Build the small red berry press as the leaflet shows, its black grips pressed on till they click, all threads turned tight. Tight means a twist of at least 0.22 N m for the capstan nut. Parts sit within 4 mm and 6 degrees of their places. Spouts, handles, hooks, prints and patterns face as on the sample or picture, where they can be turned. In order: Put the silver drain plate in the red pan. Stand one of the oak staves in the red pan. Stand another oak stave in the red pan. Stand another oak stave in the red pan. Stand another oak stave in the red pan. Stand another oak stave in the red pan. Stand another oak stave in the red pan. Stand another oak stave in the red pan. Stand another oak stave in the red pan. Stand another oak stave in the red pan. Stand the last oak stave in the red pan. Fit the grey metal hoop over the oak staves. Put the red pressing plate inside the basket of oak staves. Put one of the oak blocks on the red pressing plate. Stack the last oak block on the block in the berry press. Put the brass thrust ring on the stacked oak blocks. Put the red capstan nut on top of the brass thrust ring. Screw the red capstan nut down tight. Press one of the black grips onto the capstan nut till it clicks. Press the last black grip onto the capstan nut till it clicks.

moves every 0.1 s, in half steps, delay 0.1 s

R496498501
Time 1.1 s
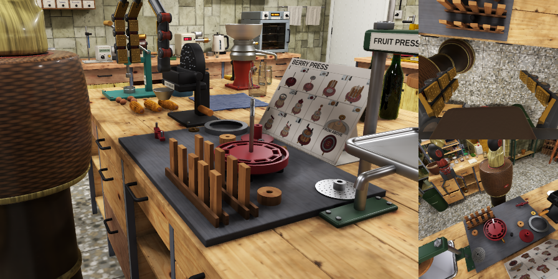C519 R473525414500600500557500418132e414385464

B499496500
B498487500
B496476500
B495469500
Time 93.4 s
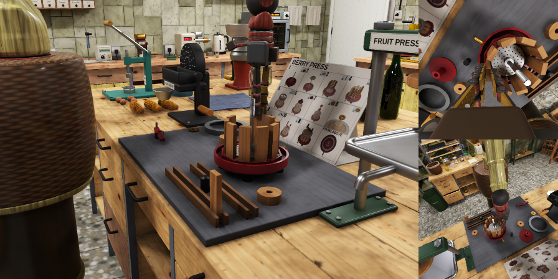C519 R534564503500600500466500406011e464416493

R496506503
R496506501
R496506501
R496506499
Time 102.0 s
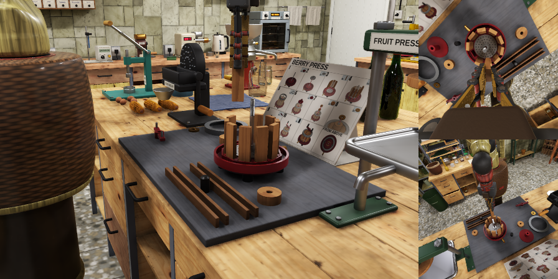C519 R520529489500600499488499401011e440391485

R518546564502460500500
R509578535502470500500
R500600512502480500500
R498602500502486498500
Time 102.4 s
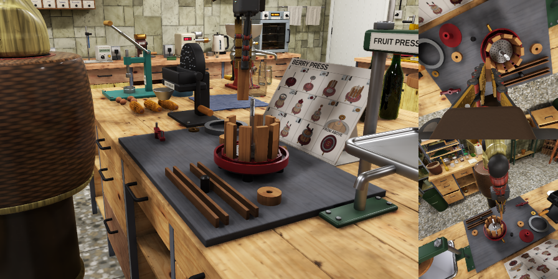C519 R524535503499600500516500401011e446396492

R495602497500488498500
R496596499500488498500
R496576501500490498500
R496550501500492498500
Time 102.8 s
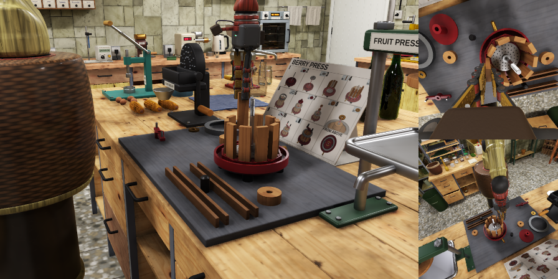C519 R524558503499600500526500404011e458409494

R496522499
hold
R496498499
hold
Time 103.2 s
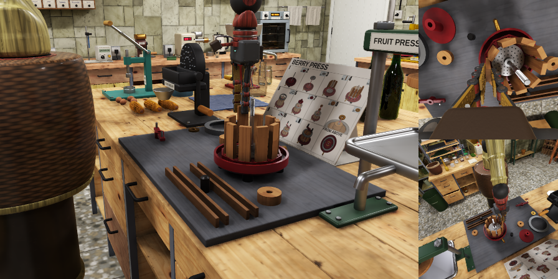C519 R524563503500600500529500404011e459411494

hold
R498498500
R498500500498500500500
R498504500
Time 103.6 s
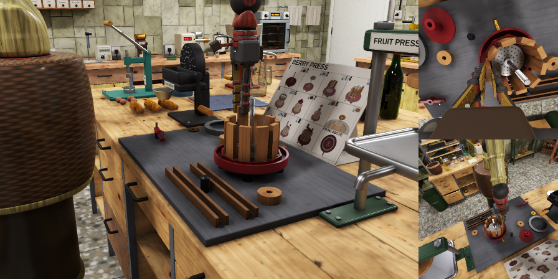C519 R524563503500600500529500404011e460411494

R496506501498500500500
R496508501
R496508501
R498506500
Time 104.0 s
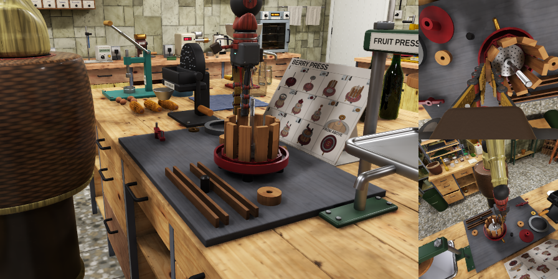C519 R524565503500600499529499404011e461412494

R496506501
R496506501
R496508501
R496506501
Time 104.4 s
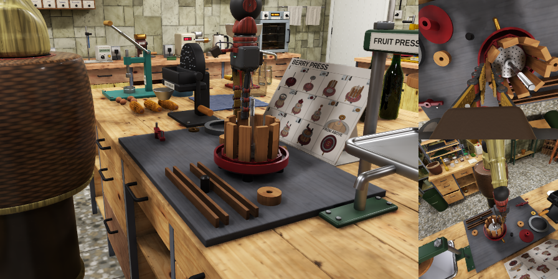C519 R524567503500600499529499404011e462414494

R496506501
R496502501498500500514
R496500501
hold
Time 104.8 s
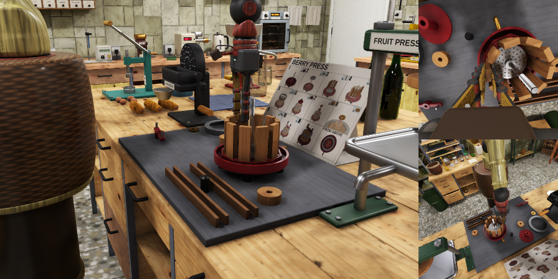C519 R524569503500600498529498404011e462415495

hold
hold
hold
hold
hold
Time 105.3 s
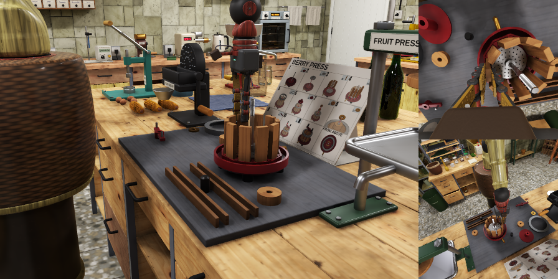C519 R524569503500600498529498404012e462415495

hold
hold
hold
hold
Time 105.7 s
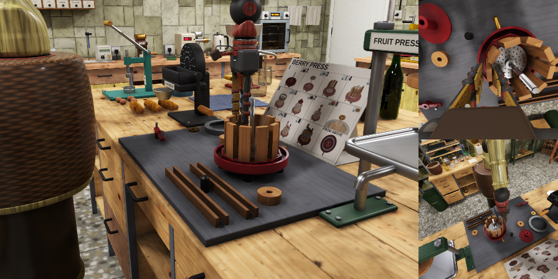C519 R524569503500600498529498404025e462415495

hold
hold
hold
R498474500502500500500
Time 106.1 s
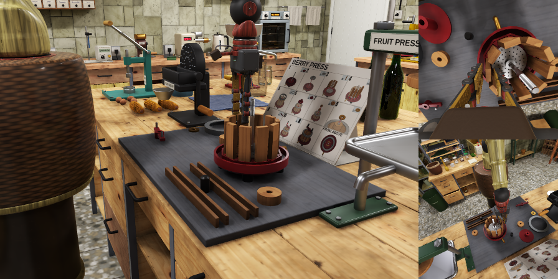C519 R524569503500600498529498404025e462415495

R496450503504500499509
R496438517
R491446534502500500500
R486470567
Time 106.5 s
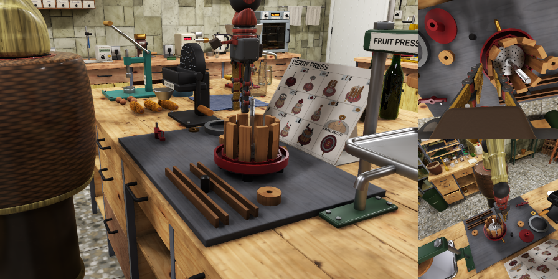C519 R524560505500600500529500404025e459410494

R482492592
R481514610500498500500
R481524614
R477530615
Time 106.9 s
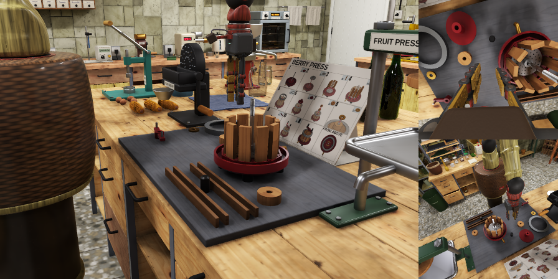C519 R521561527500600499529499404034e456411507

R477532615502498500500
R477532615
R479532614502498500500
R479532614502498500500
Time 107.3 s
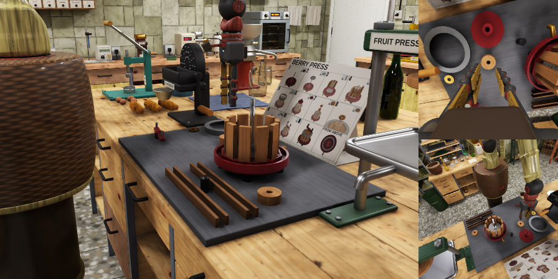C519 R517567547500600499530499405034e457416517

R479534614
R479534614502498500500
R479534614502498500500
R479534614502496500500
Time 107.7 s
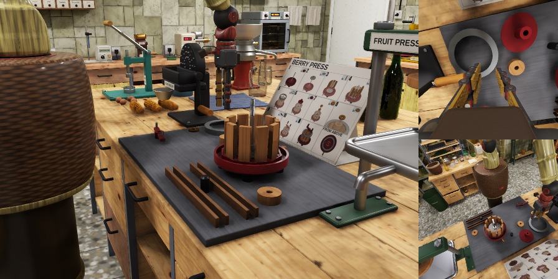C519 R513575571500600499532499405034e456424531

R481534612
R483540598
R488546577
R493544544
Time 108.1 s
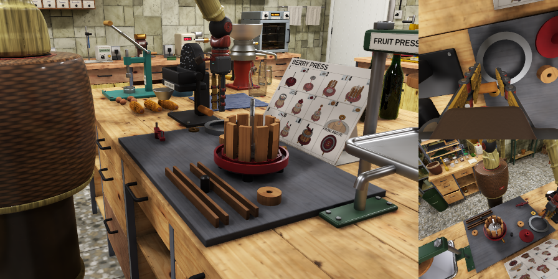C519 R509583593500600499533499406034e455435545

R498536514
R500520498
hold
hold
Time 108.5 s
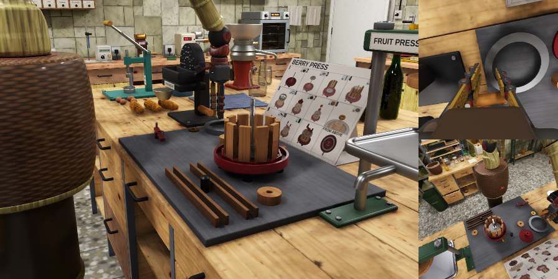C519 R509590597500600499533500406034e455443549

hold
hold
hold
hold
R501496494
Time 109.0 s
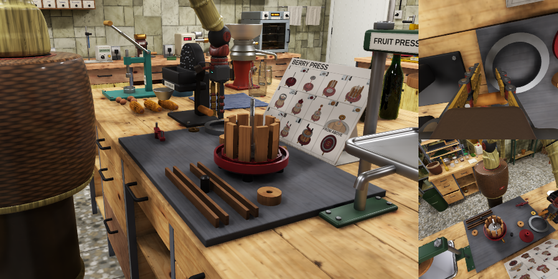C519 R509590597500600500533500406034e455443549

Re509504505
hold
hold
hold
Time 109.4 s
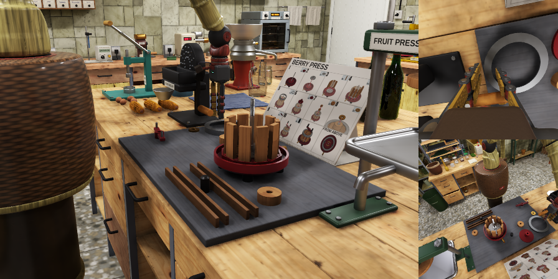C519 R509590597500600500533500406034e456443549

hold
R500510498
R500524500
R500532498
R500528500
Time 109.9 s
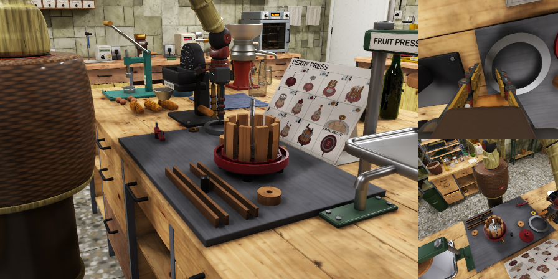C519 R509593597500600500533500406034e457446550

R499516496
hold
R500494498
R498496498500500500466
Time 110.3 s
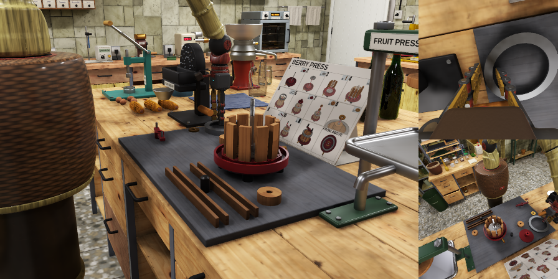C519 R509597597500600500533500406034e457448551

hold
hold
hold
R499496496
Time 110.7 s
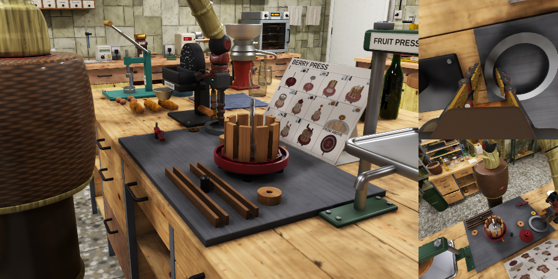C519 R509597598500600500533500406034e457448551

hold
hold
hold
hold
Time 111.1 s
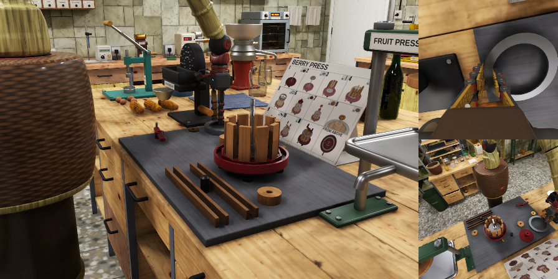C519 R509597597500600500533500406018e457448551

hold
hold
hold
R504484499
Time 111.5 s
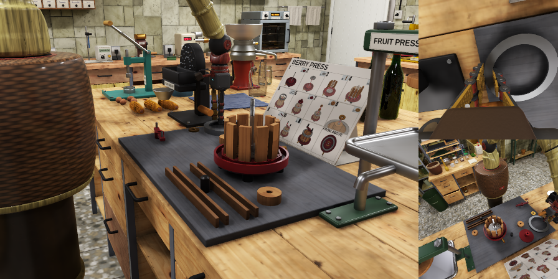C519 R509597597500600500533500406018e457448551

R512474502500498500500
R538468508500496498500
R558472509498494498500
R560464495
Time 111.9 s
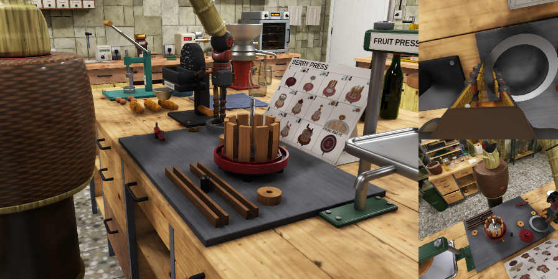C519 R512594598500600500534500406018e458447550

R544450471500496500500
R521430440
R499416417500500498500
R491406404498504498500
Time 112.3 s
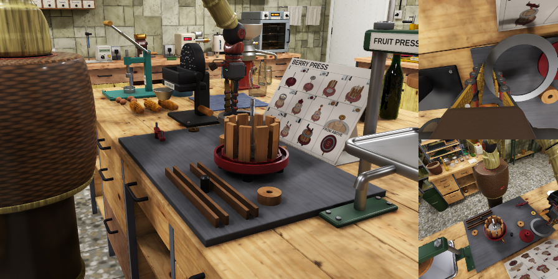C519 R522585594500600501537501407018e461443545

R489406401
R493408402
R493412402496502503500
R493410402
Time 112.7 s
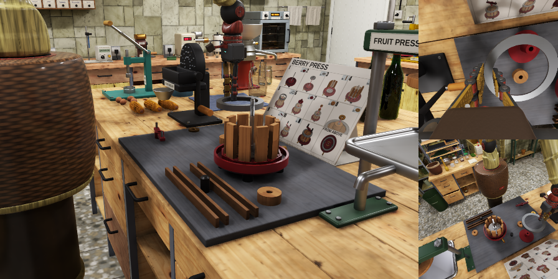C519 R520567575501600501535501406018e457424532

R492412398
R493420392498498500500
R494434384498494500500
R497450377496490501500
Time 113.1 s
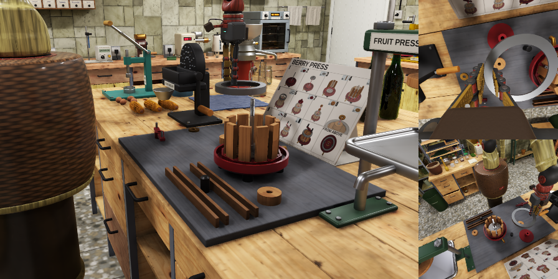C519 R519551554501600501535501406018e451408519

R501466372496486501500
R502482370496482501500
R502494368498480500500
R500506368498480500500
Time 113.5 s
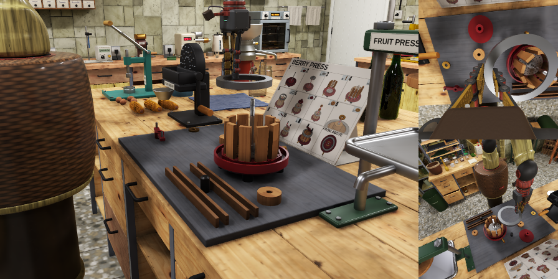C519 R519544529500600501544501410018e448400505

R501520376496482501500
R499548403496486499500
R500568437496490499500
R497568470
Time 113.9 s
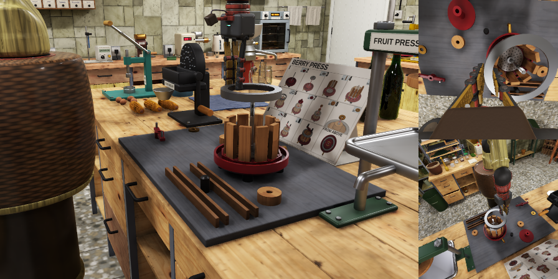C519 R519548505500600501555501416018e450401493

R499548492498498498500
R496524501
hold
hold
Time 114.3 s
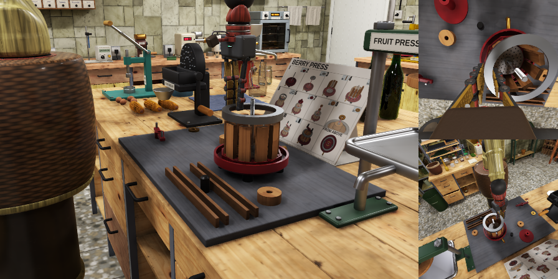C519 R520560501500600500557501418018e456407492

hold
hold
hold
hold
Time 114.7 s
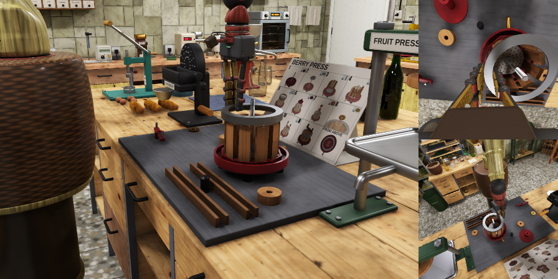C519 R519560501500600501557500418018e456407492

R496494503
R495494505
hold
R496496501
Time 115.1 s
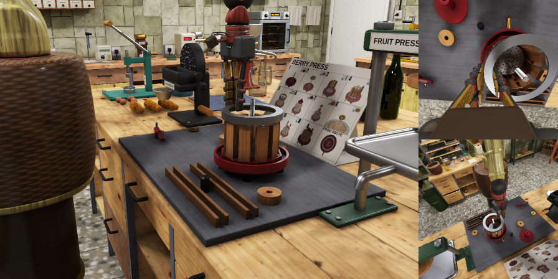C519 R519560502500600500557500417018e456407493

hold
hold
R498496500
R498498500
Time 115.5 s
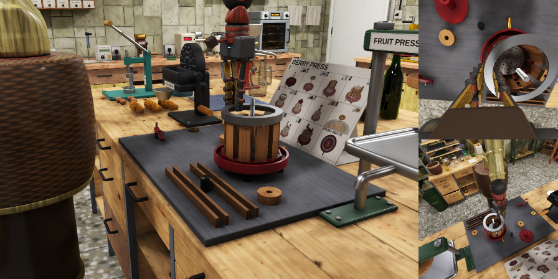C519 R519560502500600500557500418018e456407493

R498502502
R498504502
R498506500498500500500
R498504500
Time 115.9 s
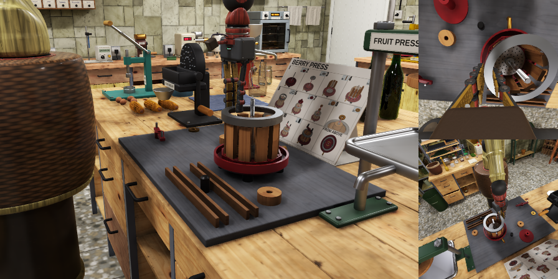C519 R519562502500600500557500418018e457409493

R498504500
R498504500
R496506501
R496506501
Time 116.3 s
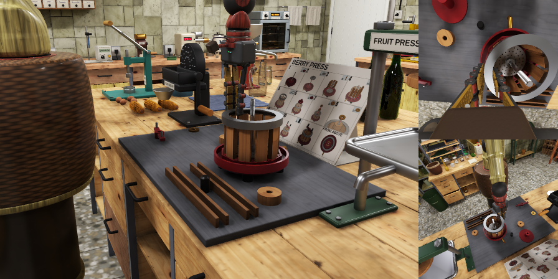C519 R520564502499600500557501418018e458410493

R496506501
R498504500
R498504500500500500514
hold
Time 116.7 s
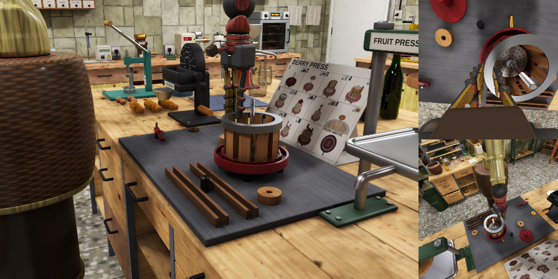C519 R519566502499600500557501418018e459411493

hold
hold
hold
hold
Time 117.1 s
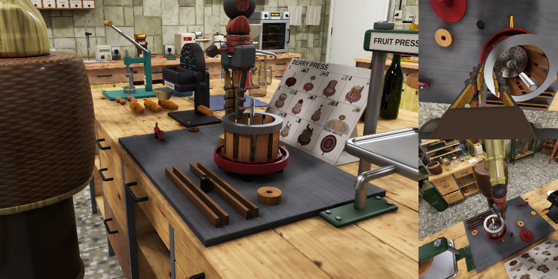C519 R519566502499600500557501418019e459412493

hold
R496496499
hold
hold
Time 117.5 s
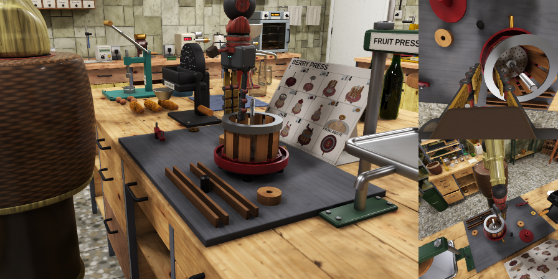C519 R519566502499600500557501418032e459412493

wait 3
R496496501
hold
hold
R496478501500500498500
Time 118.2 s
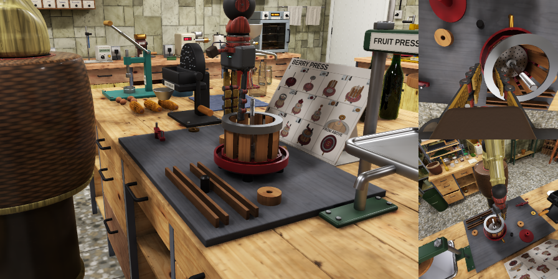C519 R519566502499600500557501418032e459412493

R498458502500500498514
R504442512
R508446527
R518470550
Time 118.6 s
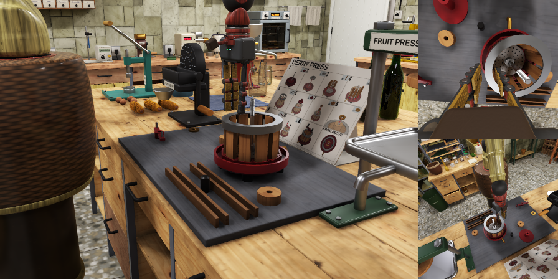C519 R520559503500600500557500418032e455406494

R527500571
R536524590
R542530601
R538536605
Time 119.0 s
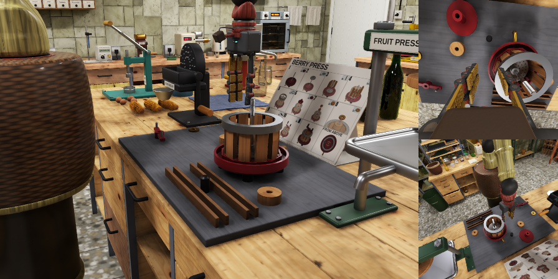C519 R525558515500600500556500417046e458410500

R538540603
R538546599
R537552596
R533556586
